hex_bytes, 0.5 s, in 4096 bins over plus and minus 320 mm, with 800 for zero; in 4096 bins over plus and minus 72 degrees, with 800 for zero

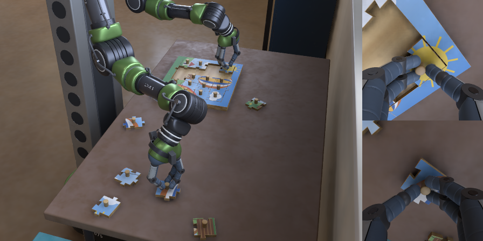R -42 814 857, 0 100 0, 85 0 53, 6, tips 0 -11 146, 12 12 146, -12 12 147. L 189 811 1548, 4 100 3, 89 -5 46, 5, tips 0 12 146, 12 -11 146, -12 -10 147. Base. Camera 852, 0 58 82, 100 0 0

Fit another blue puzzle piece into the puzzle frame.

8DB95B73E7F17C38FAFAF8008008008008008008008008007FF8047DD7F6803800E3980082C8068007DA8038007D7804800800800
